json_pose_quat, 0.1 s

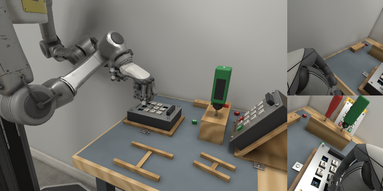R 467 -99 953, 7 0 -100, 73 -69 5, 1, tips 18 39 122, 19 64 124, 7 48 69, -11 45 62. L 395 82 980, 22 -69 -69, -92 -38 9, 3, tips 17 -36 122, 18 -65 124, 7 -47 81, -11 -44 71. Base. Camera 361 -742 1230, 15 92 -36, 99 -16 1
{"right": {"position": [0.467, -0.099, 0.953], "rotation": [0.015, 0.918, 0.396, 0.033], "gripper": 0.001, "thumb": [0.018, 0.039, 0.122], "index": [0.019, 0.064, 0.124], "middle": [0.007, 0.048, 0.069], "ring": [-0.011, 0.045, 0.062]}, "left": {"position": [0.395, 0.082, 0.980], "rotation": [0.255, 0.773, -0.497, 0.303], "gripper": 0.003, "thumb": [0.017, -0.036, 0.122], "index": [0.018, -0.065, 0.124], "middle": [0.007, -0.047, 0.081], "ring": [-0.011, -0.044, 0.071]}, "base": [0.000, 0.000, 0.000]}

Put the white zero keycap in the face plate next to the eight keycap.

{"right": {"position": [0.467, -0.099, 0.946], "rotation": [0.003, 0.917, 0.394, 0.063], "gripper": 0.000, "thumb": [0.018, 0.044, 0.121], "index": [0.019, 0.059, 0.122], "middle": [0.007, 0.048, 0.070], "ring": [-0.010, 0.044, 0.063]}, "left": {"position": [0.396, 0.082, 0.980], "gripper": 0.004, "index": [0.019, -0.065, 0.123], "ring": [-0.010, -0.044, 0.072]}}
